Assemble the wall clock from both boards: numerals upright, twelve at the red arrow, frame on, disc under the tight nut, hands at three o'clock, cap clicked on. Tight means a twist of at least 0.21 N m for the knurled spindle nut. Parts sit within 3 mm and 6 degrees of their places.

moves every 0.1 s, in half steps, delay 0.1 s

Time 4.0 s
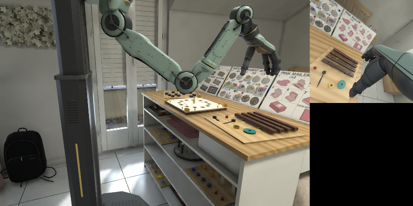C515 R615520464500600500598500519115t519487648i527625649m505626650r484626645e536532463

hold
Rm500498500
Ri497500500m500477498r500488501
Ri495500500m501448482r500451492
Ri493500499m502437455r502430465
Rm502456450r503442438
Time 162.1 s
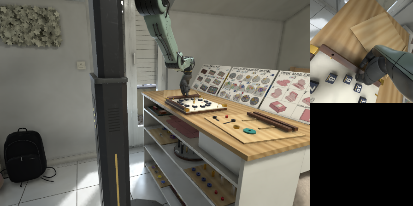C515 R561579616515590459479543588014t519533649i521580650m508552590r487548580e528511536

R502500493519500507500
R502500493521498508500
R504500492523498507500
R505500494524500509500
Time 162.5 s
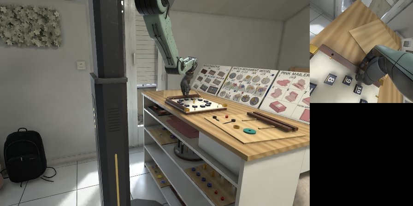C515 R562579616511596474476528593014t519533649i521580650m508552590r487548580e528520527

R504502492526500509500
R502502493528498510500
R501504491528498510500
R504504492528498510500
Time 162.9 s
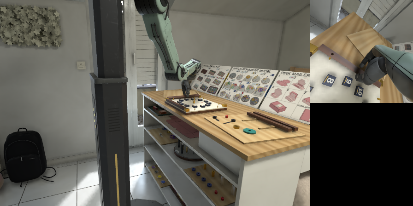C515 R562580615504600495474506596014t519533649i521580650m508552590r487548580e528528517

R504504492528500510500
R504504492528500510500
R504504492528498510500
R504504492526498509500
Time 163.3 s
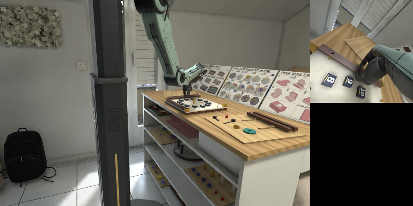C515 R562580615497599516473483595014t519533649i521580650m508552590r487548580e527533508

R502506493524500509500
R503506495521500508500
R501506496519498507500
R501502497516498505500
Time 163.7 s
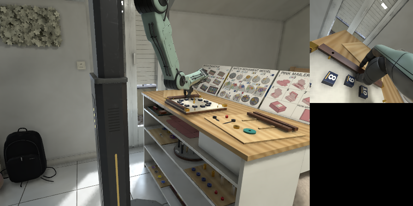C515 R563581614492594532474467591014t519533649i521580650m508552590r487548580e526536503

R501502497509500503500
hold
hold
hold
Rt500503500i500496500
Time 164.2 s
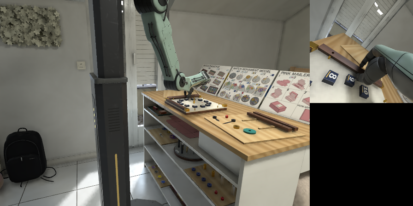C515 R563581614490593536475463589013t519533649i521580650m508552590r487548580e526537501

Rt500504500i500495500
R501502502t500504500i500495500
Rt500504500i500495500
Rt500502499i500496499
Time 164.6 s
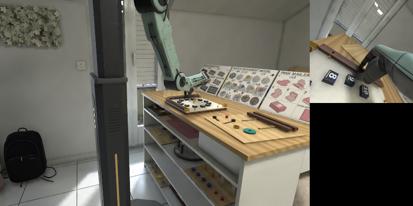C515 R563581614490593536475463589008t519537649i521575651m508552590r487548580e526537502

Rt501509497i502490496m500500497r500500497
Rt502516495i503484494m500499496r500500496
Rt502518495i503484495
Rm500500496r500500497
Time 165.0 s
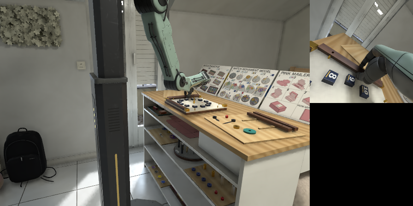C515 R563581614490593536475463589005t520538648i522573649m508552586r487548576e526537502

Ri502484495m500500496r500500497
Ri502483494m500500496r500500497
Rm500500496r500501497
Rm500500496r500501497
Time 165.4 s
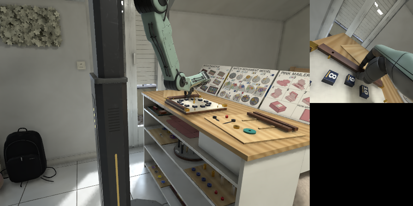C515 R563581614490593536475463589005t520538648i521573650m508552581r487549572e526537502

hold
Rm500501497r500501497
R500498500
R500496500
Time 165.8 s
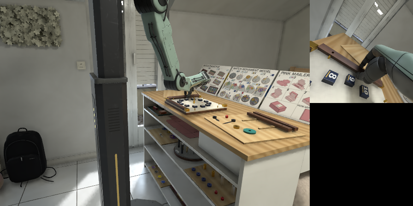C515 R563581614490593536475463589006t520538648i521573650m508553577r487550569e526537502

R502492499m500501499r500502499
R502488499
R500486500
R500484500496500499500
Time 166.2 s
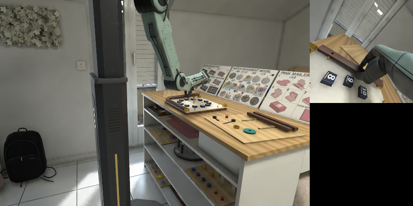C515 R563579614490593536475462589006t520538648i521573650m508554576r487552568e526537502

R498484501491498499500
R499484503489496497500
R499488504484494495500
R499490504481494493500
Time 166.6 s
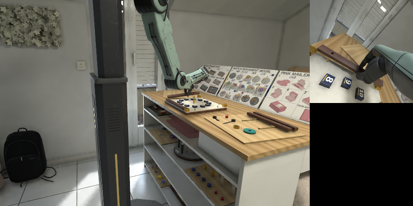C515 R563576614492596528471471591006t520538648i521573650m508554576r487552568e528535505

R499492504479494492500
R499496504479494492500
R499498504481494493500
R499500504484494495500
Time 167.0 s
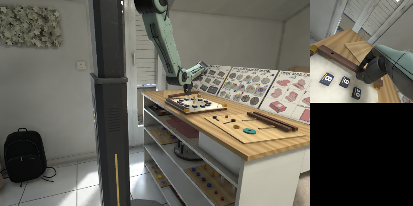C515 R563576615496599512466487593006t520538648i521573650m508554576r487552568e530530512

R499498504486496496500
R499498503491498497500
R500500500495498497500
hold
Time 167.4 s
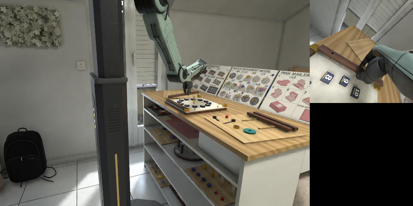C515 R563576615499600505463495593006t520538648i521573650m508554576r487552568e531528515

hold
hold
R500500500498500501500
R502502499496500501500
R502504499496500501500
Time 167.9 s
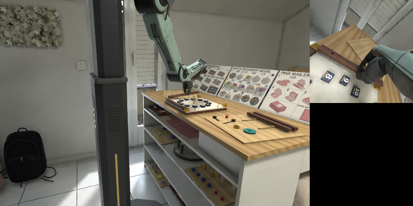C515 R563576615498600503463497593006t520538648i521573650m508554576r487552568e531527516

R502506499
R500506500
R500508500
R500510500
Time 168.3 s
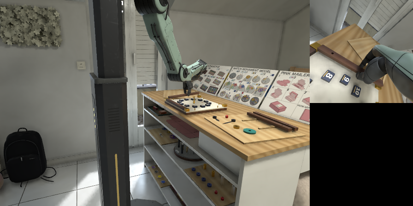C515 R563578615498600502463497593006t520538648i521573650m508554576r487552568e531527516

R500508500499500503500
R498506501
R500506500
R499504498
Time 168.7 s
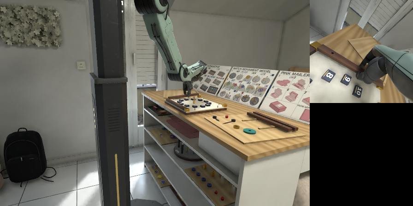C515 R563580615497600502463497593006t520538648i521573650m508554576r487552568e532526517

hold
hold
hold
R498500501502500499500
hold
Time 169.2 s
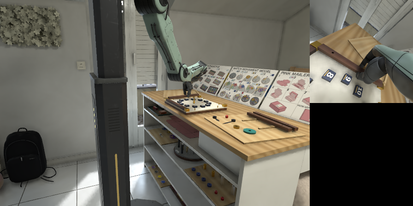C515 R563580615497600502463497593006t520538648i521573650m508554576r487552568e532527516

R498502501
R500504500
R500504500
R500504500500502500500
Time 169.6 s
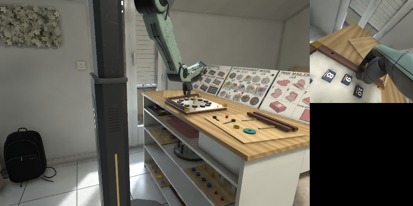C515 R563580615497600503463497593006t520538648i521573650m508554576r487552568e531527516

R500506500
R502506499501500502500
R502508499499498503500
R502508499499498503500
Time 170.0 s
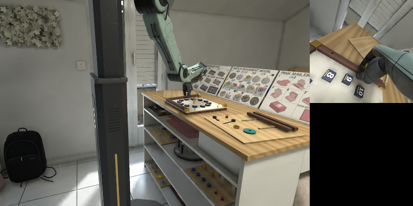C515 R563582615496600502464497593006t520538648i521573650m508554576r487552568e532527517

R502508499499500504500
R502506499499500504500
R500502500499500503500
hold
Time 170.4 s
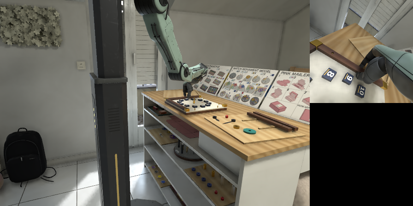C515 R563583615494600501463496593006t520538648i521573650m508554576r487552568e533525517

hold
Rt501509498i501492498
R500500500t500501500i500500501
R500498500t500499500i500501500
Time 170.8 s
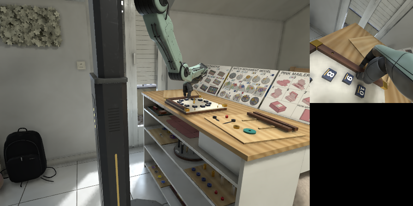C515 R563583615494600501463497593007t519538648i521575650m508554576r487552568e533525517

hold
R500498500t500499500i500500499
Rt500499500
Rt500495500i499504500m500500501r500500501
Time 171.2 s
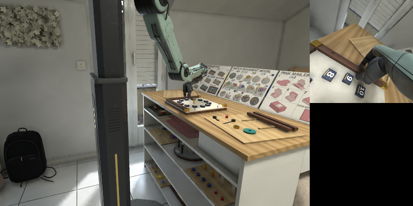C515 R563583615494600501463497593010t519536649i521576650m508554576r487552568e533525517

Rt500493500i499507500m500501504r500498505
Rt500495500m500499508r500499506
Rm500499505r500499506
R500486500499500496500m499499507r500499506
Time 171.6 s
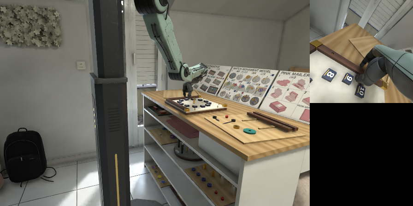C515 R563583615494600501463496593019t519530649i520583650m508553583r487551574e533525517

R499464498498500492500t500501500m499499506r500498506
R508454485498506492500t500502500m500500506r500498504
R522454464498514494500t501506499i501495499m500500502r500499501
R541456439499522496500t500501500i500499500m500500501r500500501
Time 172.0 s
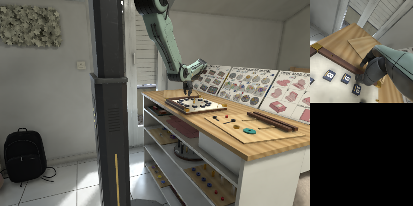C515 R565574611499600500468499595016t519532648i520582650m508552589r487548579e531528514

R557458417499530498500t500501500i500499500
R566470403498534501500t500504499i500496499m500500499r500500498
R568484398498536501500t500499500i499500500m500500501r500499500
R570496396498538501500t500497501r500500501
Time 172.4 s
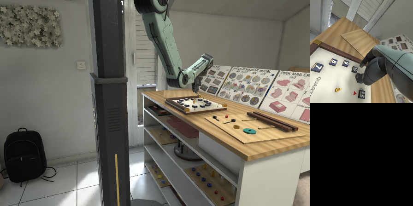C515 R579567591500600501492499600011t520535648i520579649m508552589r487548579e530535501

R570500396498538501500i500502501r500500501
R570502396498538501500
R572504395498538501500
R572506395497538499500
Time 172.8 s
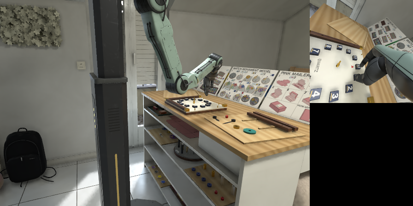C515 R594567569499600501521499598017t519531649i520582650m508552590r487548580e528540489

R570508398497538499500
R570508398498538501500
R572506395498538501500
R572508395497538499500
